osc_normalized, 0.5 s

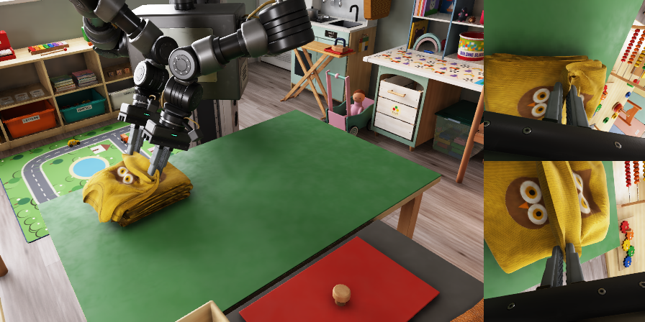R 417 -74 108, 50 -21 -84, 62 -58 52, 7. L 510 25 108, 38 -36 -85, 62 -58 52, 7. Base. Camera 1274 406 626, -84 -17 -52, -17 98 -5

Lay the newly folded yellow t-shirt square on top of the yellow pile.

[-0.077, 0.061, -0.085, -0.006, -0.013, 0.001, 0.93, -0.073, 0.065, -0.082, -0.014, -0.006, -0.001, 0.90, 0.000, 0.000, 0.000]
